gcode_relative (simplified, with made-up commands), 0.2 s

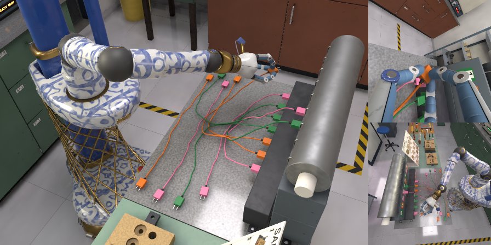R 496 505 945, 32 85 -41, 89 -13 43, 14, tips 0 -19 146, 6 3 141, -15 11 146. Base. Camera 1103 -331 1754, -55 40 -73, 64 77 -6

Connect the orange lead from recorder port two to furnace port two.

G91 G1 X31.0 Y-6.0 Z11.0 A0.2 B1.1 C-11.5 S0.3
M100 (thumb) 0.0 3.7 -2.0
M100 (index) -3.6 -1.6 -2.1
M100 (middle) 4.2 -3.0 -3.1
